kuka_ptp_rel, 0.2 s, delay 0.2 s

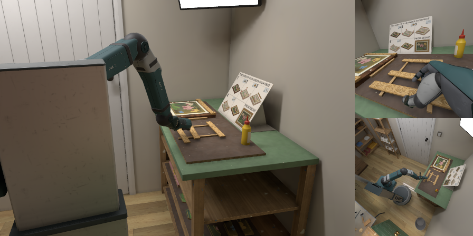R joints 52 63 96 -37 62, 509 -510 51, 75 -9 -66, -12 -99 0, 28, tips 15 17 124, 15 77 125, 6 43 74. Torso joints 691. Base. Camera -744 -82 562, 90 -29 -32, -31 -95 -1

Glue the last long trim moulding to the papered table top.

PTP_REL {A1 -0.17, A2 0.88, A3 -0.84, A4 0.22, A5 -0.11}
